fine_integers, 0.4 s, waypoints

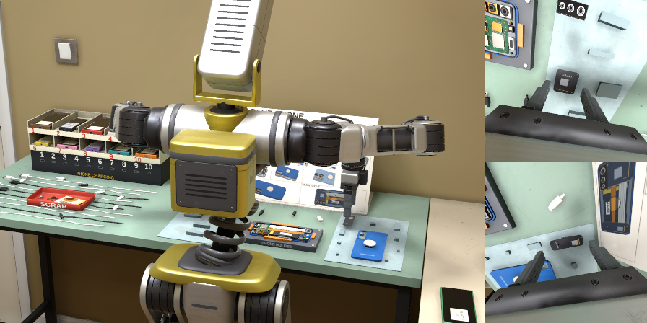R 439 -264 56, -1 0 -100, 100 -4 -1, 85. L 368 87 51, 0 0 -100, 4 100 0, 59. Base. Camera -1453 -405 871, 91 22 -34, 24 -97 1
43934,-26361,5572,-22645,-21748,88,8521,36806,8707,5097,-645,-31397,6,5854,0,0,0

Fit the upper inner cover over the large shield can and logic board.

43946,-26337,5581,-22647,-21752,82,8521,36830,8630,1995,-500,-31388,10,5854,-5,0,1
